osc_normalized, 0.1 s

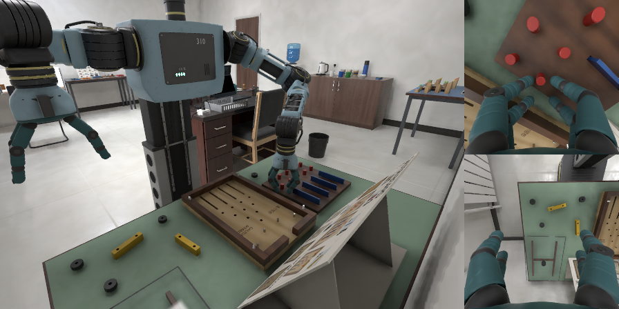R 289 -410 1079, 0 0 -100, 0 100 0, 112, tips 19 -66 131, 19 66 131, -19 66 131, -19 -66 131. L 391 157 816, 0 0 -100, 79 61 0, 24, tips 19 21 131, 19 -20 131, -19 -20 131, -19 20 131. Base. Camera 786 -434 1256, -68 61 -41, 67 74 -2

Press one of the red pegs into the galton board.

[0.000, 0.000, 0.000, 0.000, 0.000, 0.000, -1.00, 0.000, 0.000, 0.000, 0.000, 0.000, 0.000, 0.000, 0.000, 0.000, 0.000, 0.000, 0.000, 0.000, 0.000, 0.000, 0.000, 0.000, 0.000, 0.71, 0.000, -0.007, 0.000, 0.000, 0.008, 0.000, 0.000, 0.008, 0.000, 0.000, -0.008, 0.000, 0.000, 0.000, 0.000]
